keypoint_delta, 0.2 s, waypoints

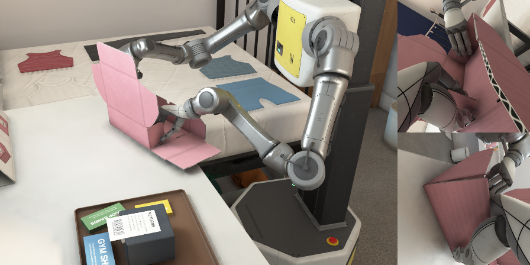R -263 771 1435, -46 73 -50, 69 -7 -72, 11, tips 16 34 134, 25 63 135, 6 61 135, -11 60 132. L -115 763 1258, -44 88 -16, 73 25 -63, 2, tips 18 -44 132, 23 -62 136, 7 -62 136, -11 -63 131. Base. Camera 1578, 0 51 86, 100 -1 0

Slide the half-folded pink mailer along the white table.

R501501501506497490491499506t502520494i498491497m500493498r500495499 L511433499517507486486496513t498512502i501493500m500492500r500491500 B500499500
